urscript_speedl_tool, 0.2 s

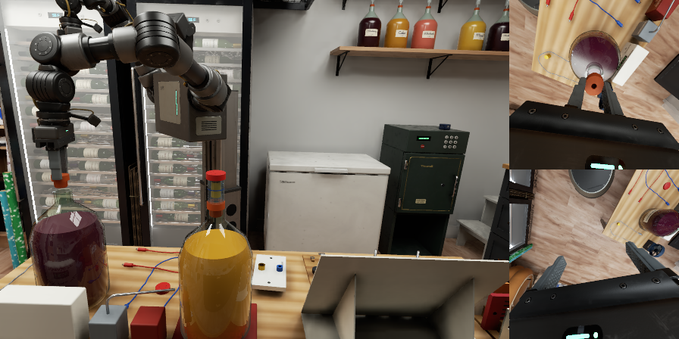R -653 -78 1147, 0 100 0, 62 0 -78, 110. L -481 209 723, -3 100 0, 23 0 -97, 30. Base. Camera 572, 1 25 97, 100 -3 0

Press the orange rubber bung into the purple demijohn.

speedl(in_tool([0.000, 0.000, 0.000, 0.00, 0.00, 0.00]), a=5) # right
rq_move(0) # right
speedl(in_tool([0.002, -0.004, 0.044, 0.02, -0.04, -0.45]), a=5) # left
rq_move(209) # left
set_base([0.000, 0.000, 0.00])
